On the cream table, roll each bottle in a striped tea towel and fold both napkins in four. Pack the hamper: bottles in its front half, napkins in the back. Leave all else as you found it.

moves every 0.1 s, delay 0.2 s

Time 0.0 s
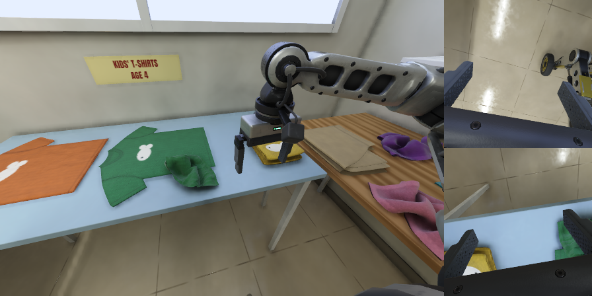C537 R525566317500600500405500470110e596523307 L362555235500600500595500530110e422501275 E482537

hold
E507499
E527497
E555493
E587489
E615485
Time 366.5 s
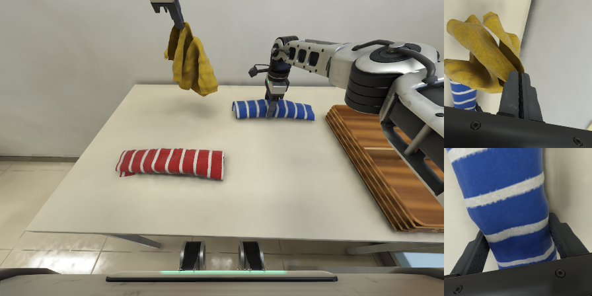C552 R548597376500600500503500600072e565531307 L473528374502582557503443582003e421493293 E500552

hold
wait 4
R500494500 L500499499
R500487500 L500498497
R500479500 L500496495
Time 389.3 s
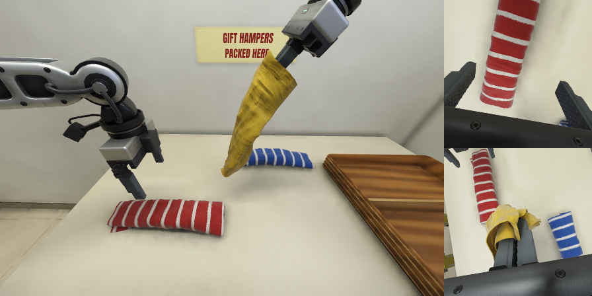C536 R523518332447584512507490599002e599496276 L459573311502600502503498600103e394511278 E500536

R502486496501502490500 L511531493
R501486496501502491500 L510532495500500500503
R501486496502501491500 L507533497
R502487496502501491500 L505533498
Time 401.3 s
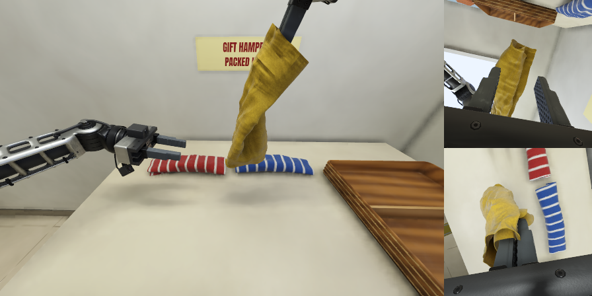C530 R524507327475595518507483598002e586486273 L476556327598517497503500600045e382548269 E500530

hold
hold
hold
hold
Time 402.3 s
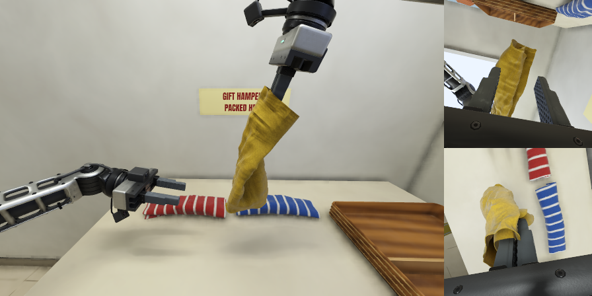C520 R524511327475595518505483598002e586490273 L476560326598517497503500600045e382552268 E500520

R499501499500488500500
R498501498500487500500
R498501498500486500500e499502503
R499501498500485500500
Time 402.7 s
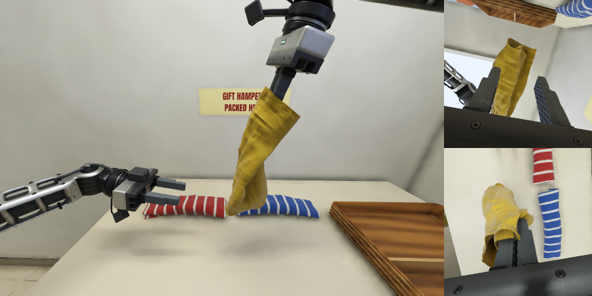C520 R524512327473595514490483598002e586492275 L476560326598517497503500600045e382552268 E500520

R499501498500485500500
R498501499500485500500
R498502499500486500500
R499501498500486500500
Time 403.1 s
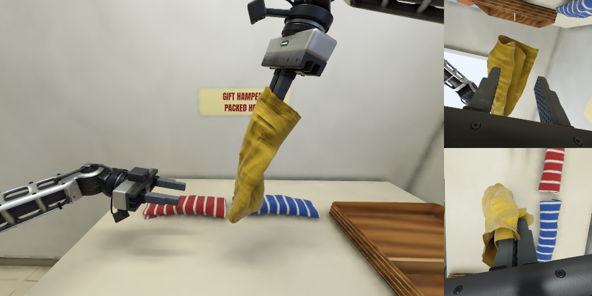C520 R523512326470595507468483593002e585493277 L476560326598517497503500600045e382552268 E500520

R499501498499485500500
R499501498499485500500
R499502498500486500500
R499501498500486500500
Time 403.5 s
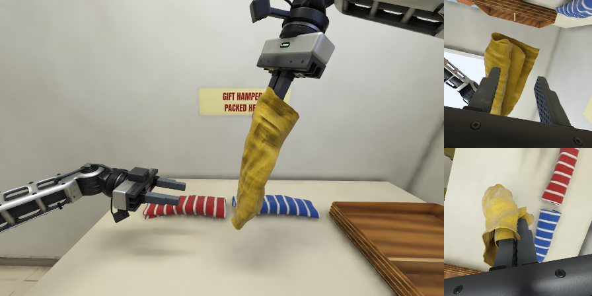C520 R522513325469595500448484584002e583495280 L476560326598517497503500600045e382552268 E500520

R499501498500485500500
R499502499500485500500
R500501499500486500500e495500503
R499501498500486500500
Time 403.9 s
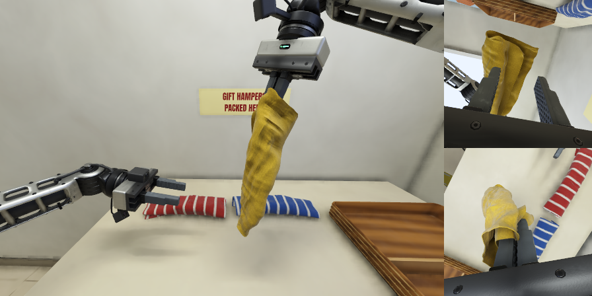C520 R522513324470595493431483570002e581497283 L476560326598517497503500600045e382552268 E500520

R499501498500485500500
R500502499500485500500
R500501499500486500500
R499501498500486500500
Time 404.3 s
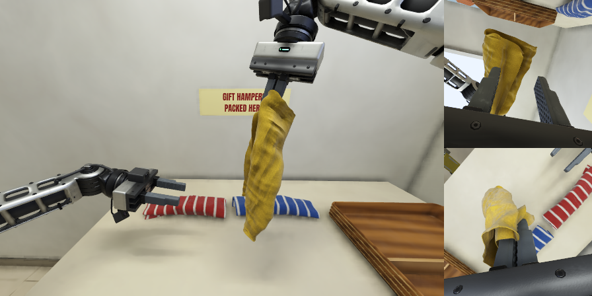C520 R522514324472595487417483553002e579498285 L476560326598517497503500600045e382552268 E500520

R499501498500486500500e492498501
R500502499500485500500e492495498
R500501499500485500500
R500500499500486500500e492493497
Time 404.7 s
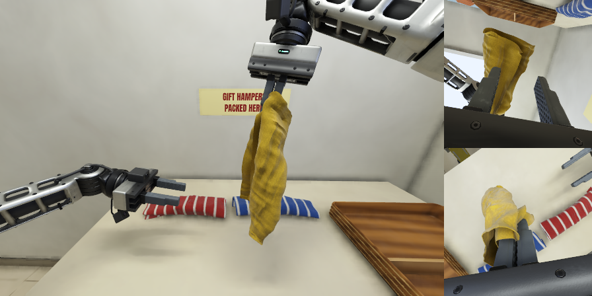C520 R522515323476595481407483534002e575497285 L476560326598517497503500600045e382552268 E500520

R500501499500488500500e492489494
R500500498500490500500e492490494
R500501499500492500500
R500501500500495500500e496496497
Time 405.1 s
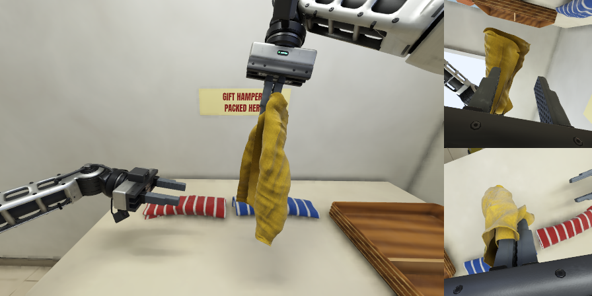C520 R522515323480595476402483514002e572494284 L476560326598517497504500600045e382552268 E500520

R500500500500498500500
hold
hold
hold
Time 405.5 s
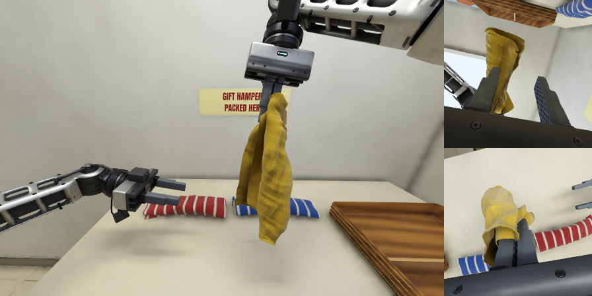C520 R522515322482595475402483508002e571493283 L476560326598517497504500600045e382552268 E500520

hold
hold
hold
hold
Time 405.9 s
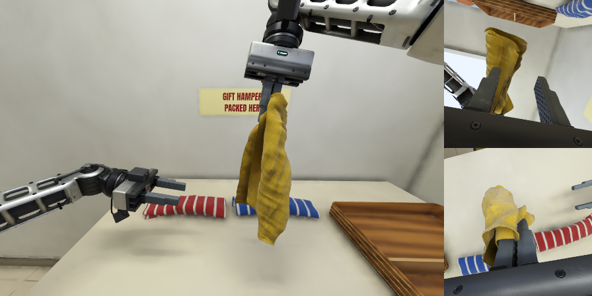C520 R522515322482595475402483508002e571493283 L476560326598517497503500600045e382552268 E500520

hold
hold
L504501500
L508502501500500499496
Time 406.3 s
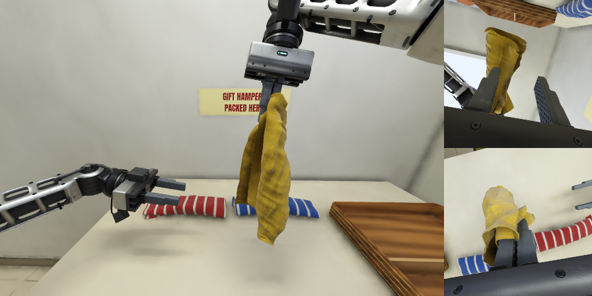C520 R522515322482595475402483508002e571493283 L476560326598517497503500600045e382552268 E500520

L514503502
L518504503500500498491
L523505504500500497500
L526506505500500497495
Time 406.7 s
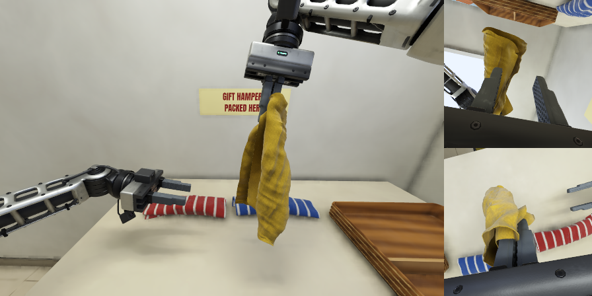C520 R522515322482595475402483508002e571493283 L482561327599515496504500600036e385553271 E500520

L528506504500500497500
L528506503500499497500
L528505503500499498500
L528504503500500498497
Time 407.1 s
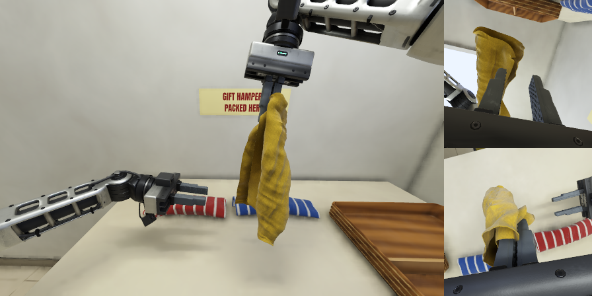C520 R522515322482595475402483508002e571493283 L494564329599511497503500600031e391558278 E500520

L528504502e516503515
L528503500
L525501499
L521501499
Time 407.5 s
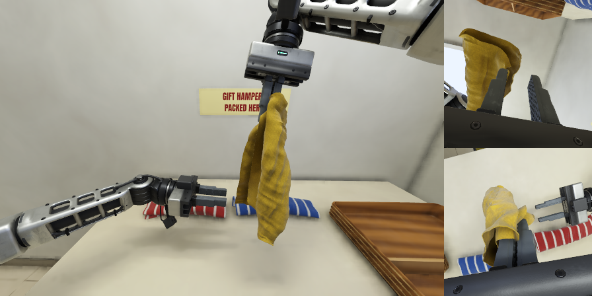C520 R522515322482595475402483508002e571493283 L507565330600509496504500600028e398560284 E500520

L515501500
L510500500
hold
hold
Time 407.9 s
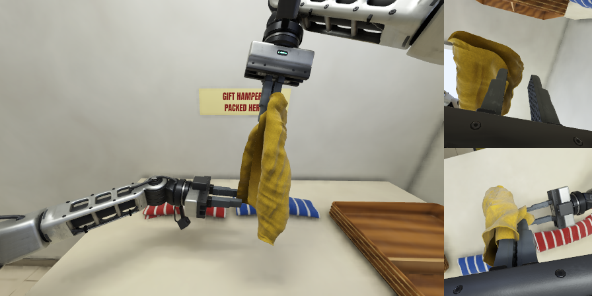C520 R522515322482595475402483508002e570493283 L514566329600509497503500600028e402560287 E500520

hold
hold
L500500500500500500490
hold
hold
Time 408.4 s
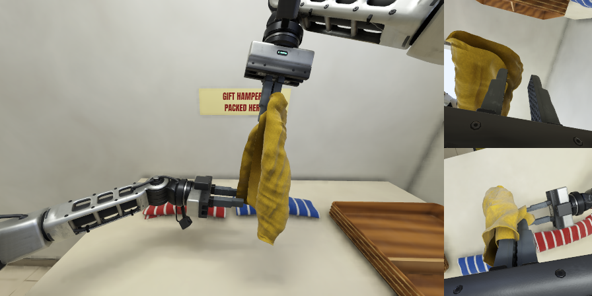C520 R522515322482595475402483508002e570493283 L514566329600509497503500600028e402560287 E500520

hold
L500500500500500500491
hold
L500500500500500500492
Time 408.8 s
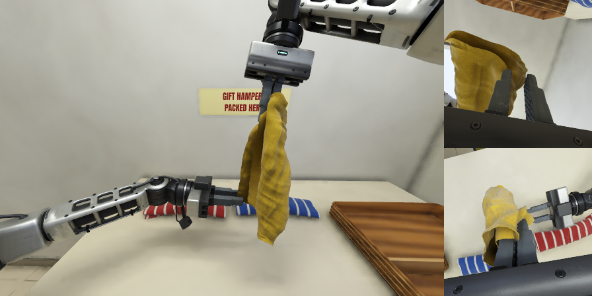C520 R522515322482595475402483508002e571493283 L514566329600509497503500600008e402560287 E500520

hold
hold
hold
hold
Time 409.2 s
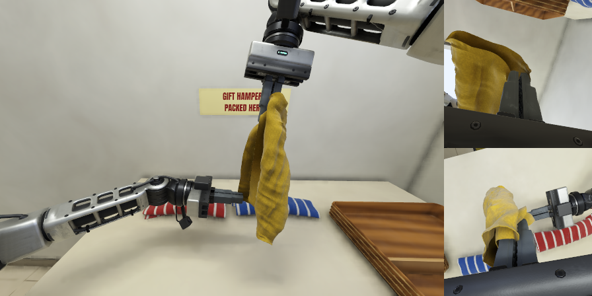C520 R522515322482595475402483508002e571493283 L514566329600509497503500600002e402560287 E500520

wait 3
R501501500500501500500 L498499500
R502502500500504501500 L496498499500500501500
R503503499499507502500 L492496499500500503500
R505504499499509503500 L489494499500500504500
R506505500498512503500 L486492500500500505500
R506505500498514504500 L485492500500500505500
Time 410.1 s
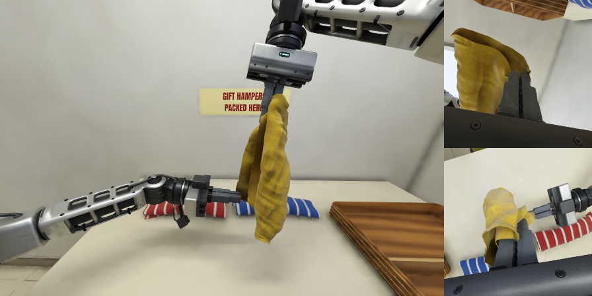C520 R523516322478594476403481515002e575493282 L512564329599512497503500600002e399557286 E500520

R507506499498515504500 L484491499500500505500
R507506499498515504500 L484491498500501506500
R507506500498515505500e521501490 L484491499500500506500
R507506500498515505500 L483491500500500505500
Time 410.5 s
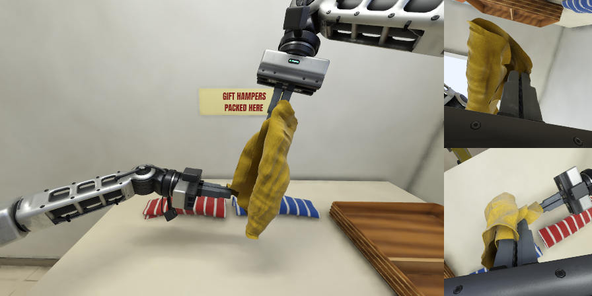C520 R526519322468592479410477536002e585495279 L505560329598519497503500600002e395550284 E500520

R506506500498515504500 L483491499501500505500
R506506500497514504500 L484491500500500506500
R506507500496514505500 L486489499500500507500
R505507500496514506500 L487487499500500507500
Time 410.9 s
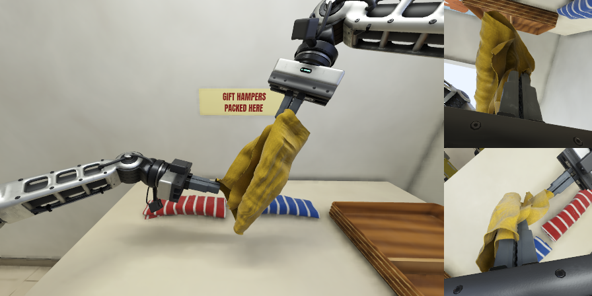C520 R528522322457589485422473556002e593496275 L497557328596528497503500600002e391544281 E500520

R504507499495513506500 L489486499500501507500e497481496
R503508499494513506500 L490486499500500507500
R503509500494513506500 L492485499501500507500
R503508500493512506500 L494484499501500507500
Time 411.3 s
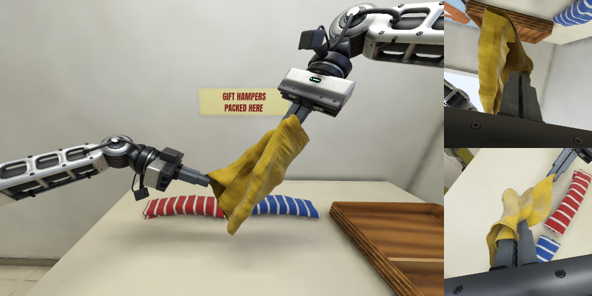C520 R530525322447584488438471573002e601500272 L492551328593538497504500600002e390536279 E500520

R502508500493512507500e512506493 L496483499500500507500
R501509500493511507500 L496483499500500507500
R501508499492511508500 L496484499500500507500
R501509500492511508500 L496484499500500507500
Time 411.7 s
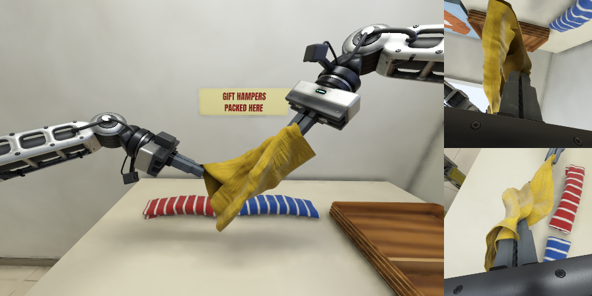C520 R531529322437577491456474586002e606503268 L489544328588547497503500600002e391530279 E500520

R500508501492510508500 L496483498500500507500
R500508500492510508500 L496483498501500507500
R500509500492511508500 L496483499501500507500
R500509500492511508500 L496483499500500507500
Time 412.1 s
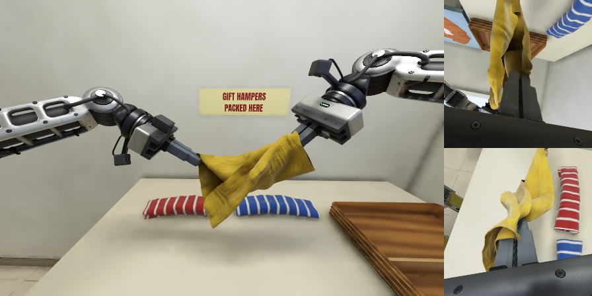C520 R531532322427568493474481595002e612509266 L487536327582557498503500600002e393523279 E500520

R500509501492510508500 L496483499500500506500
R501508501492510508500 L496484499500500506500
R501507500492509507500 L496485499500500506500
R501506500494508506500 L497488499500500506500
